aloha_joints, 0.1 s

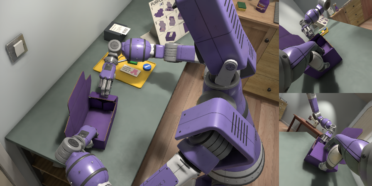R joints 64 34 -44 67 117 -80 -86, 491 -102 95, -6 48 -87, -11 87 49, 57, tips 15 11 124, 23 83 125, 6 83 125, -10 40 66. L joints 54 44 -43 88 99 -68 -70, 455 141 43, 3 -21 -98, -3 98 -21, 3, tips 18 -38 123, 24 -57 125, 7 -56 123, -10 -44 55. Torso joints 487. Base. Camera 154 612 994, 16 -64 -75, -94 -33 8
[0.938, 0.776, -0.754, 1.537, 1.730, -1.183, -1.225, 0.04, 0.018, -0.038, 0.123, 0.024, -0.057, 0.125, 0.007, -0.056, 0.123, -0.010, -0.044, 0.055, 1.117, 0.599, -0.767, 1.173, 2.040, -1.397, -1.502, 0.59, 0.015, 0.011, 0.124, 0.023, 0.083, 0.125, 0.006, 0.083, 0.125, -0.010, 0.040, 0.066, 0.487, 0.000, 0.000, 0.000]

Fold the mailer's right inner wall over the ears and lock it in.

[0.933, 0.758, -0.766, 1.500, 1.728, -1.190, -1.241, 0.00, 0.019, -0.065, 0.110, 0.021, -0.043, 0.119, 0.005, -0.047, 0.118, -0.010, -0.043, 0.056, 1.114, 0.581, -0.759, 1.146, 2.054, -1.403, -1.519, 0.60, 0.015, 0.011, 0.124, 0.023, 0.083, 0.125, 0.006, 0.084, 0.126, -0.011, 0.040, 0.066, 0.486, 0.000, 0.000, 0.000]
